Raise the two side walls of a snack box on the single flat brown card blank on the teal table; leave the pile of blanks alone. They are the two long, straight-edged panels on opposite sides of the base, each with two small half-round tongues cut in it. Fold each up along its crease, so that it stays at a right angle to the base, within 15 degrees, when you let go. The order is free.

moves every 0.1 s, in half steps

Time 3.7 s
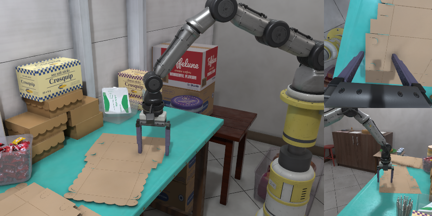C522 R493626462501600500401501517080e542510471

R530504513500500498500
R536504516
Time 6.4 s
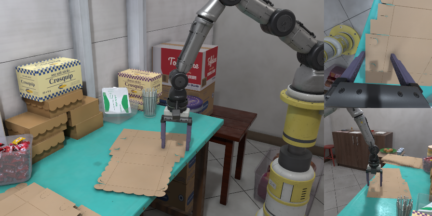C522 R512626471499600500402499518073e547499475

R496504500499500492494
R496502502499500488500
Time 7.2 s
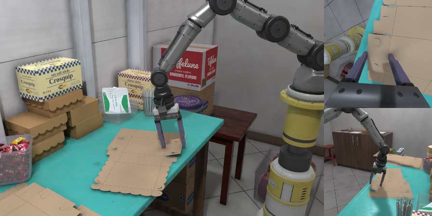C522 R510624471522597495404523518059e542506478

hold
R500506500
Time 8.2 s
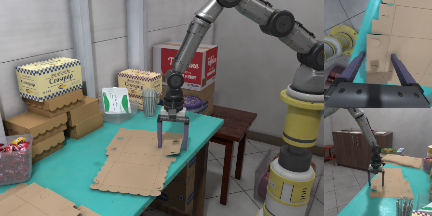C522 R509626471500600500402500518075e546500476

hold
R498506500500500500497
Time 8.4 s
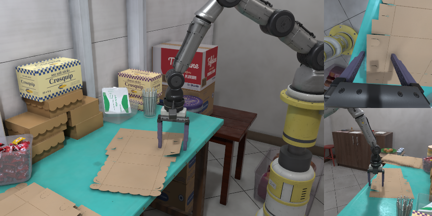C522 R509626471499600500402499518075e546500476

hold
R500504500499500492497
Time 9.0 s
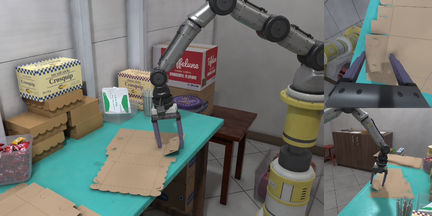C522 R508624472522598496404522518063e543506478

R496494502493500459500
R496494500493500461497
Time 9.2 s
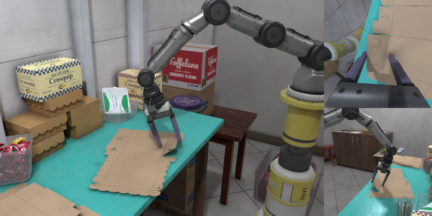C522 R508623472533594494407534517062e539513479

R494496501493500461500
R494498501493500463500
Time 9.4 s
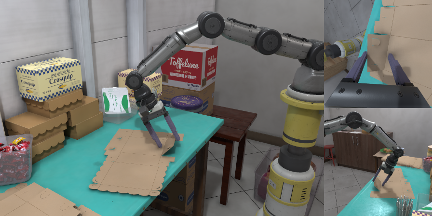C522 R507621472546588492413547516059e536523480

R494498501494500466500
R500502500496500480505
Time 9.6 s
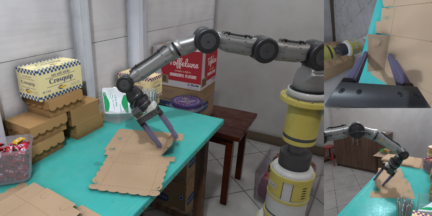C522 R506620472557581490420558515058e534534481

R506506499498500504500
R506502499503500522507
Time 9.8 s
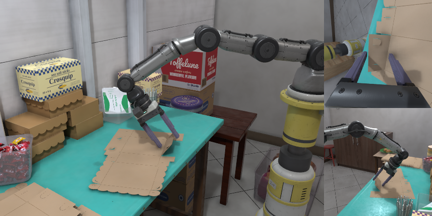C522 R507620472555583490419556515067e534533481

R506490499505500528500
R488476503505500526500
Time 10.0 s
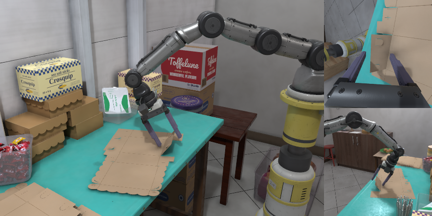C522 R507619472546588492413547516069e536522481

R461462507502500520500
R431462512502500520504
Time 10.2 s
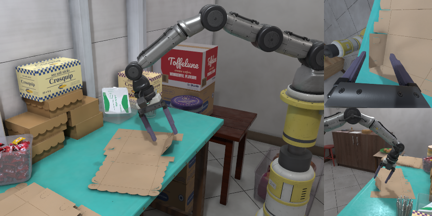C522 R501614473539592493410540516073e538517481

R409472517505500528500
R399488518506500532503
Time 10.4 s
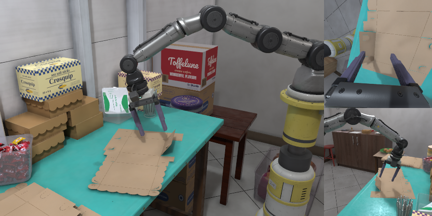C522 R490612475529596495406529517076e537518481

R395498519506500534500
R399512518506500536503
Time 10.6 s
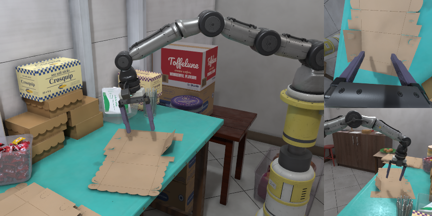C522 R479612477517599497403517518079e536522482

R399524518506500536500
R413536514506500532500
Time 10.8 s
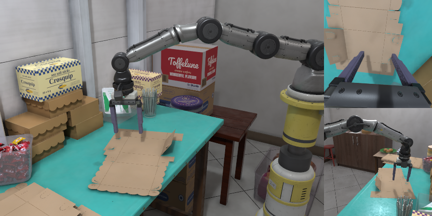C522 R468615479504600499402504518079e535527482

R439550511505500522500
R466544506502500514500
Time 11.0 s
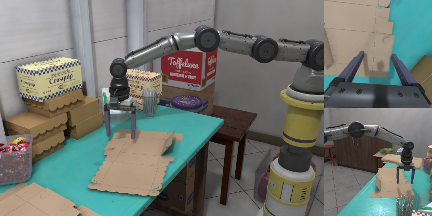C522 R464619480498600501402498518079e534533482

R488524501
hold
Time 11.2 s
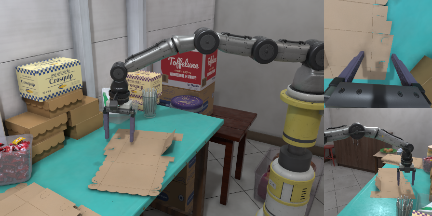C522 R462622480495600501402495518079e534535482

R500500500
hold
R498502500
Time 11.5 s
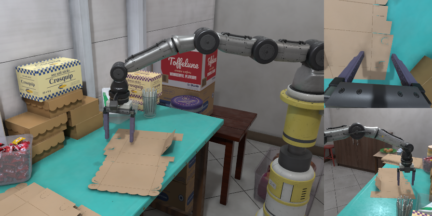C522 R462622480495600501402495518079e534535482

R494508501500500502500
R492514501
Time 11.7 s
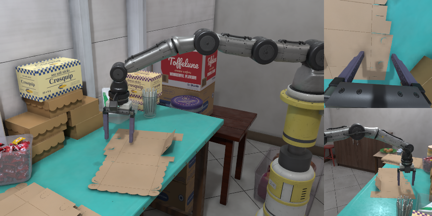C522 R461623480495600501402495518079e534536482

R496514500
R500510500
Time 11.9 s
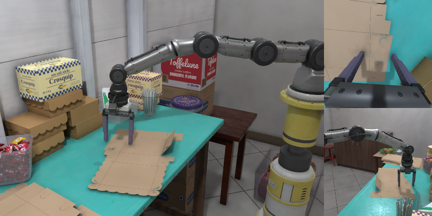C522 R461625480494600501402494518079e533538482

R500508500
R500508500
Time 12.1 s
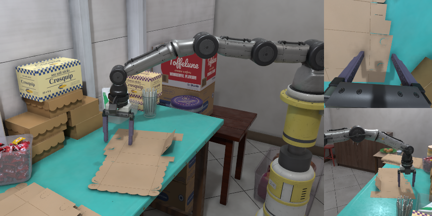C522 R461625480494600501402494518079e533539482

hold
R504506500
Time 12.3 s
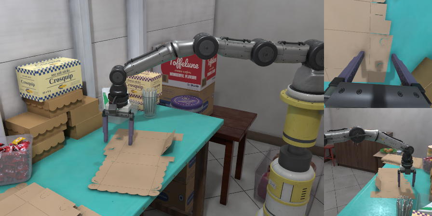C522 R461625480495600501402495518079e533539482

R512506501500500498500
R518508500499500494500
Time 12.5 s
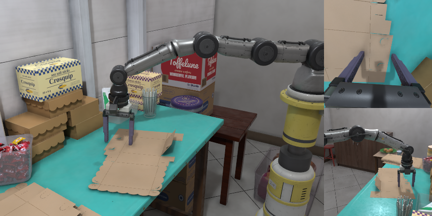C522 R462625480495600501402495518078e533538482

R520508502499500494500
R516508502500500496500
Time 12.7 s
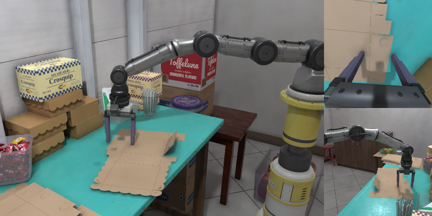C522 R463626480497600500402497518078e533537482

R510506501
hold
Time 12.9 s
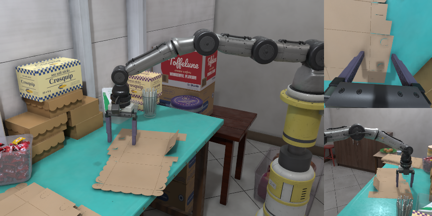C522 R464626480498600500402498518078e533536483

R504506500
hold
R502506500500500498496
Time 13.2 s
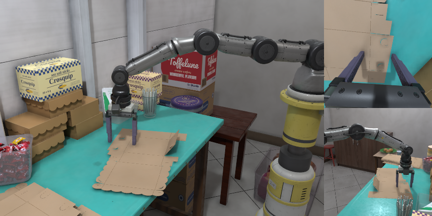C522 R464626480498600500402498518078e533536483

R500508500499500494500
R496508500499500494500
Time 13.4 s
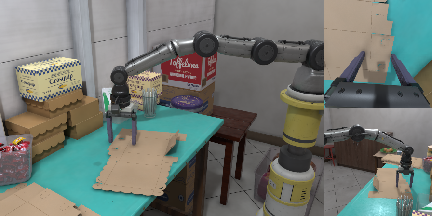C522 R465626480499600500402500518075e533539483

R496506500500502498497
R500506500
